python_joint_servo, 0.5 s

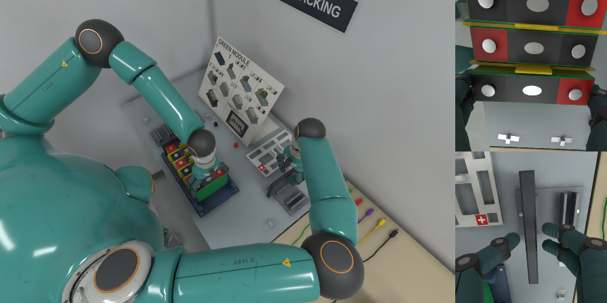R joints 87 70 -78 89 -83 82 -38, 512 -313 120, -1 1 -100, -26 -97 -1, 26, tips 0 -22 145, 12 21 147, -12 21 147. L joints 134 12 -112 96 -55 50 75, 325 -116 107, 0 2 -100, 97 -25 0, 126, tips 0 74 146, 12 -70 146, -12 -70 146. Torso joints 477. Base. Camera 143 -369 770, 40 36 -84, 64 -77 -2
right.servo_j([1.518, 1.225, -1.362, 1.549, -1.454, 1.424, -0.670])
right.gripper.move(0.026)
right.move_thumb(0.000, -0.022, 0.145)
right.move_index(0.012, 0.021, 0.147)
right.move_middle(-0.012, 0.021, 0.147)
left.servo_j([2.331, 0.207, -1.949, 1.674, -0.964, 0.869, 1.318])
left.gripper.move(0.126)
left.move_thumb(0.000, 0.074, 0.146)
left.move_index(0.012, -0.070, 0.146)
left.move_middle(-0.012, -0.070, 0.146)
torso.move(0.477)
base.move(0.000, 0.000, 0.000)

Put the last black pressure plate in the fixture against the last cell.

right.servo_j([1.508, 1.220, -1.364, 1.550, -1.461, 1.412, -0.666])
left.servo_j([2.316, 0.197, -1.965, 1.675, -0.979, 0.850, 1.325])
left.gripper.move(0.111)
left.move_thumb(0.000, 0.045, 0.152)
left.move_index(0.012, -0.045, 0.150)
left.move_middle(-0.012, -0.046, 0.150)
